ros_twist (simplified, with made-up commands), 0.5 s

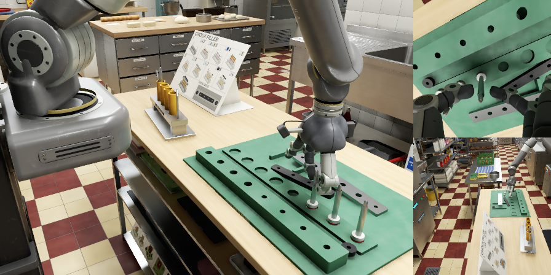R 551 -180 922, 0 0 -100, 46 89 0, 28, tips 0 -27 158, 30 122 159, 0 24 160, -30 125 157. Base. Camera -19 -650 1375, 46 78 -44, 86 -51 0

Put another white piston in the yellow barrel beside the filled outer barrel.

twist: {linear: {x: 0.000, y: 0.000, z: -0.001}, angular: {x: 0.00, y: 0.00, z: 0.00}}
gripper: {position: 0.015}
thumb: {thumb_x: 0.000, thumb_y: 0.011, thumb_z: 0.000}
index: {index_x: 0.000, index_y: 0.000, index_z: 0.000}
middle: {middle_x: 0.000, middle_y: -0.016, middle_z: 0.000}
ring: {ring_x: 0.000, ring_y: 0.000, ring_z: 0.000}
cmd_vel: {linear: {x: 0.000, y: 0.000}, angular: {z: 0.000}}
